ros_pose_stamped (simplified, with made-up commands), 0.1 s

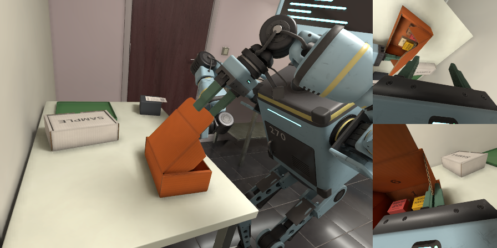R 598 -94 924, 99 -6 -16, -6 -100 -2, 2. L 614 141 1101, 49 -24 -84, 81 47 34, 75. Base. Camera 872 559 1253, -41 -83 -38, -91 38 16
right_pose: {position: {x: 0.5977, y: -0.0937, z: 0.9240}, orientation: {x: 0.760, y: -0.031, z: 0.649, w: 0.011}}
right_gripper: {position: 0.0022}
left_pose: {position: {x: 0.6137, y: 0.1415, z: 1.1007}, orientation: {x: 0.515, y: 0.809, z: 0.032, w: 0.283}}
left_gripper: {position: 0.0752}
base: {forward: 0.0000, left: 0.0000, turn_left: 0.000}

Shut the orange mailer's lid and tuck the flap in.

right_pose: {position: {x: 0.5982, y: -0.0939, z: 0.9210}, orientation: {x: 0.767, y: -0.031, z: 0.641, w: 0.012}}
right_gripper: {position: 0.0003}
left_pose: {position: {x: 0.6122, y: 0.1125, z: 1.0984}, orientation: {x: 0.574, y: 0.785, z: 0.039, w: 0.228}}
base: {forward: 0.0001, left: 0.0000, turn_left: 0.000}
